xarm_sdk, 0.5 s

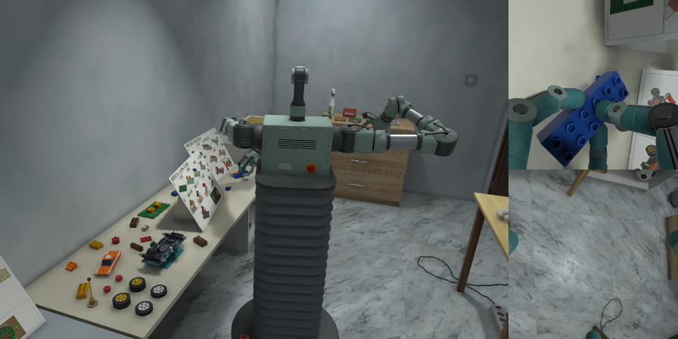R 347 -382 392, 51 30 -81, 70 -69 18, 142, tips 0 -82 147, 71 41 147, -71 41 147. L 516 276 107, -29 50 -82, -41 70 58, 20, tips 0 11 140, 21 -6 144, -21 -6 144. Base. Camera -1424 76 901, 93 6 -37, 7 -100 2
right.set_servo_cartesian([346.9, -381.6, 392.4, 167.1, -34.2, 52.4])
right.set_gripper_position(850)
right.move_thumb(0.0, -81.8, 146.7)
right.move_index(70.7, 40.8, 146.7)
right.move_middle(-70.7, 40.8, 146.7)
left.set_servo_cartesian([516.2, 275.7, 107.2, 144.7, 0.2, -149.9])
left.set_gripper_position(117)
left.move_thumb(0.0, 10.6, 140.4)
left.move_index(20.5, -5.7, 144.5)
left.move_middle(-20.8, -5.5, 144.2)
base.move(0.0, 0.0, 0.0)

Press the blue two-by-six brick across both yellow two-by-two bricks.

right.set_servo_cartesian([346.9, -381.7, 392.4, 167.1, -34.2, 52.4])
left.set_servo_cartesian([487.3, 345.6, 231.1, 144.0, -0.3, -140.0])
left.set_gripper_position(25)
left.move_thumb(0.0, 1.9, 135.4)
left.move_index(-6.5, 3.3, 128.5)
left.move_middle(6.2, 3.5, 129.2)
base.move(-0.1, 0.0, 0.0)
